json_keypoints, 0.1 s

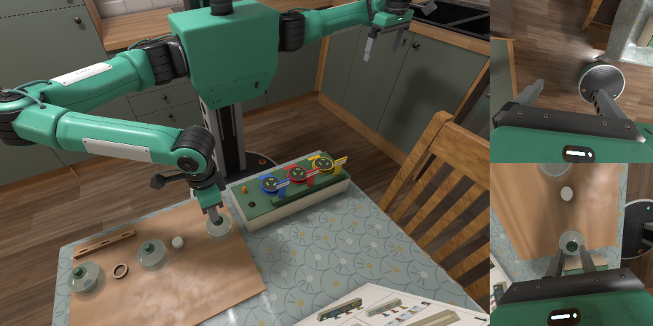R 544 -260 114, 0 0 -100, -100 2 0, 33. L 338 442 285, 0 1 -100, 0 -100 -1, 110. Camera 913 -303 635, -66 26 -71, 42 91 -6
{"right": {"points": [543.1, -260.3, 234.2, 569.9, -260.7, 114.3, 517.2, -259.7, 114.1]}, "left": {"points": [337.3, 440.7, 405.1, 337.7, 376.5, 284.7, 337.7, 506.5, 285.6]}}

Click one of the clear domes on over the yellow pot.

{"right": {"points": [543.0, -254.3, 225.5, 569.8, -254.7, 105.6, 517.1, -253.6, 105.4]}, "left": {"points": [337.3, 440.8, 405.1, 337.7, 376.6, 284.7, 337.7, 506.6, 285.6]}}
